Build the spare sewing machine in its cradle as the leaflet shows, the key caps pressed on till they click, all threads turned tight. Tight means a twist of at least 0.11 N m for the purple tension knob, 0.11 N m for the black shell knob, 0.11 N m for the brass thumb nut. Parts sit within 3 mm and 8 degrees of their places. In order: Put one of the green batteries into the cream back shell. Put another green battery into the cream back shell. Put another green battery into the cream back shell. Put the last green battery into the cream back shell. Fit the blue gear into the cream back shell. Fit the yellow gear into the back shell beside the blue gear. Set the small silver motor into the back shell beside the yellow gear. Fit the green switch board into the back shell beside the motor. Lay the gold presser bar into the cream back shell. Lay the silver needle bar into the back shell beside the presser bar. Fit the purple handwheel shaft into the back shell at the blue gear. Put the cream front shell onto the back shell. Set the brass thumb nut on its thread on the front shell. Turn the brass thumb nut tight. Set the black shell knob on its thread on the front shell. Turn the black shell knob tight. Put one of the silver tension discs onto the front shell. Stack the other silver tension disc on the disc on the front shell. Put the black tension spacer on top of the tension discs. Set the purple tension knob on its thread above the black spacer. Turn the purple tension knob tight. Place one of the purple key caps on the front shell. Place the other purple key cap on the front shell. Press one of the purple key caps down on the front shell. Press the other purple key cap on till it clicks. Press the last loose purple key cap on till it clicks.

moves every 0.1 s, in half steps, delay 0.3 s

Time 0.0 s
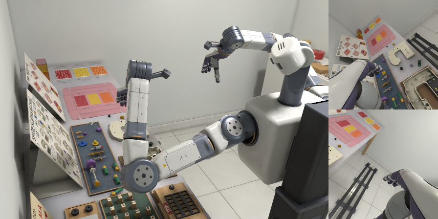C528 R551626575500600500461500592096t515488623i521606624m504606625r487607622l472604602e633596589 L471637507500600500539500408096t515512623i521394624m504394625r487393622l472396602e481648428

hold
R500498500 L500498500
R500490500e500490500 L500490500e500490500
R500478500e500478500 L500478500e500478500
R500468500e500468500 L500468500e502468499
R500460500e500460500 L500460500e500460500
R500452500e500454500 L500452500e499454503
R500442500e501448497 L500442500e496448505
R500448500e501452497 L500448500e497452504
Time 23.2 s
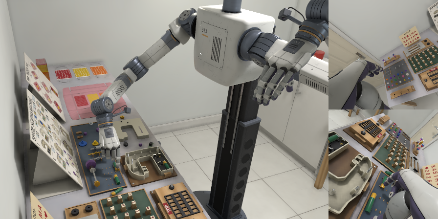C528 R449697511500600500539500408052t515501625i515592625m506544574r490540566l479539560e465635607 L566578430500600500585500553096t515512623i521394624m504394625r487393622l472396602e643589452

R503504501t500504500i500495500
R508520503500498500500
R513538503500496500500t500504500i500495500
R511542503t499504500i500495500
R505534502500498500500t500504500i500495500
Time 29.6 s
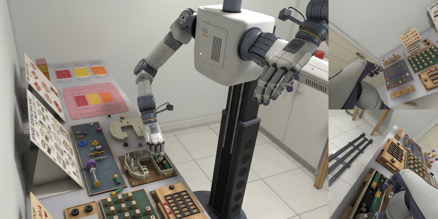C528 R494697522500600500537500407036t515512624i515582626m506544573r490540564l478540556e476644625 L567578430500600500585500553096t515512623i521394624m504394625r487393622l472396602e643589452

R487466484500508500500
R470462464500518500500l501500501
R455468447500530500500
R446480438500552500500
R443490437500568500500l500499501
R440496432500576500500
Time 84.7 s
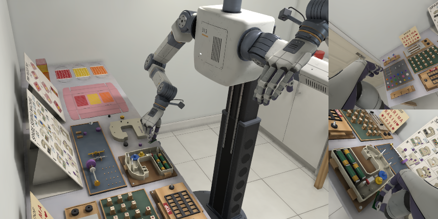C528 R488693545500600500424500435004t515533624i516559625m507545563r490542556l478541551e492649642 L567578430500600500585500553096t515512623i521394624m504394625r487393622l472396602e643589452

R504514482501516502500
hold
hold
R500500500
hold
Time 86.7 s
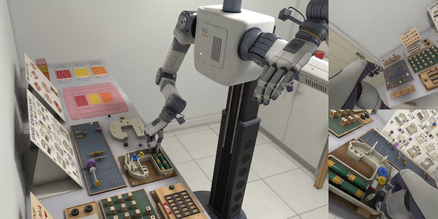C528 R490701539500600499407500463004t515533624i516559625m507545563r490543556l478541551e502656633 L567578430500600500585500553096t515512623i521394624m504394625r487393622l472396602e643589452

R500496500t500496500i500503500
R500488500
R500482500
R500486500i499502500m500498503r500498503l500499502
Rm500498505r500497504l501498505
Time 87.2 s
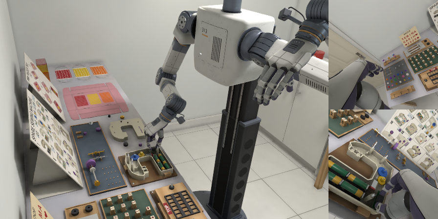C528 R490700539500600499407500463009t515529624i516562625m507545563r490543556l478541551e502656633 L566578430500600500585500553096t515512623i521394624m504394625r487393622l472396602e643589452

Rm500499507r500498507l500499504
Ri500501500
Rr500500504l500500502
R496490500500498500500t500501500m499501505l501499504
R487472497500494500500i500499500m500500502r500500502l501499503
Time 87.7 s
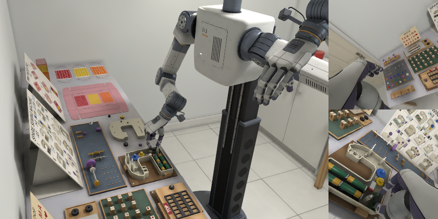C528 R490698539500600499407500463010t515529624i515564625m507543570r490540562l478540556e502656633 L566578430500600500585500553096t515512623i521394624m504394625r487393622l472396602e643589452

R464460496500484500500m500500502r500500502
R435460491498472501500m500500501l500500501e431468515
R411470489498452501500
R404484489498432501500
R400494489498418501500
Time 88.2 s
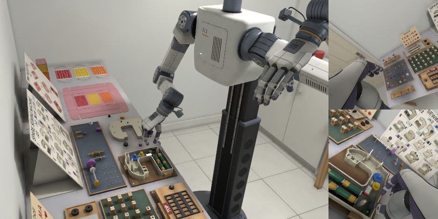C528 R483692538500600498412499453009t515530624i515564625m506543573r490540566l479539559e495653634 L567578430500600500585500553096t515512623i521394624m504394625r487393622l472396602e643589452

R393498488498414501500
R390498487496420502500
R395498489496430500500
R407500489496436500500
R414500490496440502500
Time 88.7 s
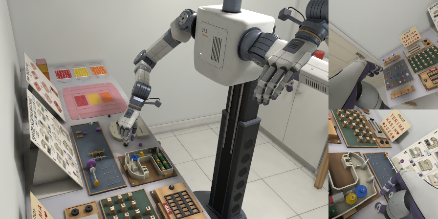C528 R458690535500600498459498409009t515530624i515564625m506543574r490540566l478539560e470632641 L567578430500600500585500553096t515512623i521394624m504394625r487393622l472396602e643589452

R424502492496442502500
R430502491498444501500
R425510489498446501500
R419520487497450499500
R429530489497460499500
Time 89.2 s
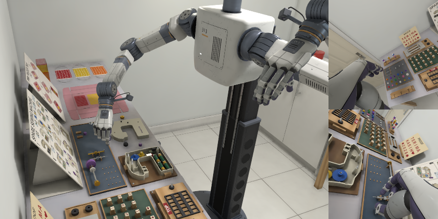C528 R437690533501600497509497400009t515530624i515564625m506543574r490540566l478539560e457620632 L566578430500600500585500553096t515512623i521394624m504394625r487393622l472396602e643589452

R446530492498472501500
R471524497498484501500
hold
R498502501501498502500
hold
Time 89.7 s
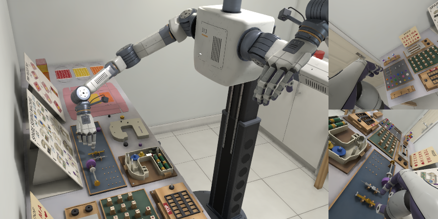C528 R422696530503600495538494408009t515530624i515564625m506543574r490540566l478539560e456623614 L566578430500600500585500553096t515512623i521394624m504394625r487393622l472396602e643589452

hold
R513516507
R525532514
R525542514
R514538506
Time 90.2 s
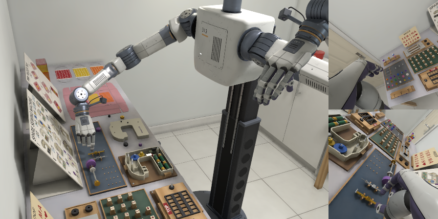C528 R422697531502600495539495408009t515530624i515564625m506543574r490540566l478539560e456623614 L566578430500600500585500553096t515512623i521394624m504394625r487393622l472396602e643589452

R505524502
hold
R499500498
hold
hold
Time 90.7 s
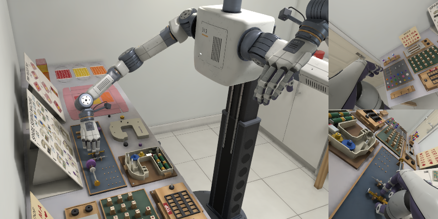C528 R426704532502600495539495408009t515530624i515564625m506543574r490540566l478539560e458627615 L566578430500600500585500553096t515512623i521394624m504394625r487393622l472396602e643589452

Rt500504500i500495500
hold
Rt500504500i501495500
Rt500504500i501495500
Rt500504500i501495500
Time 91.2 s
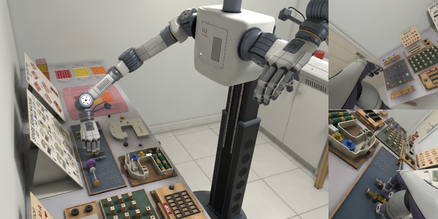C528 R426704532502600495539495408004t515532624i515560626m506543574r490540566l478539560e458627615 L567578430500600500585500553096t515512623i521394624m504394625r487393622l472396602e643589452

Rt500504500i500495500
Rt500503499i500496498
Rt501507497i501492496m500500498r500500498l501500498
Rt501511496i502489495m500500497r500500497
Rm500500497l501501497
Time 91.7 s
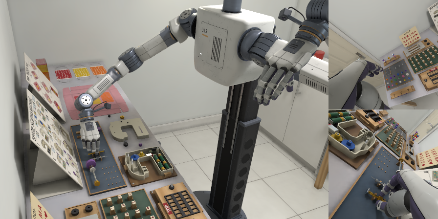C528 R426704532502600495539495408000t515535625i516557626m506543574r490540566l478539560e458627615 L567578430500600500585500553096t515512623i521394624m504394625r487393622l472396602e643589452

Rm500500497r500500497
Rm500500497r500500497l501500497
Rm500500497r500500497l500500498
hold
Rm500500497r500501497l500500498
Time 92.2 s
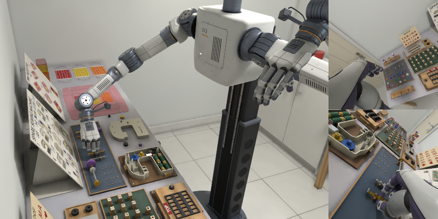C528 R426704532502600495539495408000t515536624i516556625m506544570r490540562l479540556e458627615 L567578430500600500585500553096t515512623i521394624m504394625r487393622l472396602e643589452

R500498500
R504482498m500500497r500501497l500501498
R512462494
R533444481m500501497r500501498l500501498e486474530
R558434468e485472528
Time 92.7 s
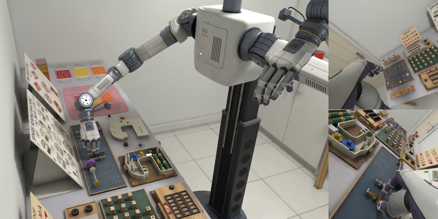C528 R426703532502600495539495408000t515536624i516556625m506544566r490541558l479540553e458626615 L566578430500600500585500553096t515512623i521394624m504394625r487393622l472396602e643589452

R577432458e487476523
R591436449497500499500e490482512
R600456444496500497500
R605476442496500497500
R608490440496500497500
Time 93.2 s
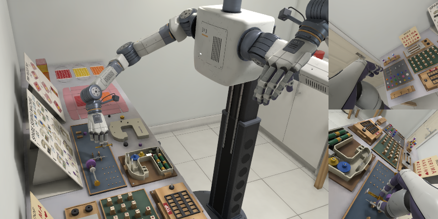C528 R441688524502600495539495408000t515536624i516556625m506545563r490542556l478541551e455621621 L567578430500600500585500553096t515512623i521394624m504394625r487393622l472396602e643589452

R609498437495500498500
R608502438494502496500
R607508441e515524454
R590528452496500497500
R570546462497500499500
